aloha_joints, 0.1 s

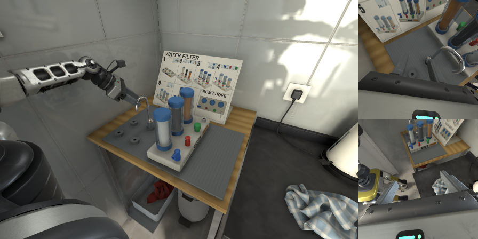R joints 61 60 -24 108 -56 90 -39, 387 -192 1177, 5 80 -59, 100 0 7, 110. L joints 83 97 -88 79 -54 56 -63, 429 571 996, 62 -28 -73, -51 -86 -10, 50. Torso joints 416. Base. Head 41 35. Camera 107 57 1306, 62 53 -58, 65 -76 0
[1.448, 1.694, -1.540, 1.373, -0.939, 0.974, -1.106, 0.45, 1.066, 1.047, -0.427, 1.878, -0.980, 1.572, -0.685, 1.00, 0.416, 0.000, 0.000, 0.000, 0.707, 0.617]

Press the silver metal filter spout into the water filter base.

[1.415, 1.685, -1.640, 1.346, -0.716, 0.977, -1.338, 0.45, 1.066, 1.047, -0.427, 1.878, -0.980, 1.572, -0.685, 1.00, 0.416, 0.000, 0.000, 0.000, 0.707, 0.617]
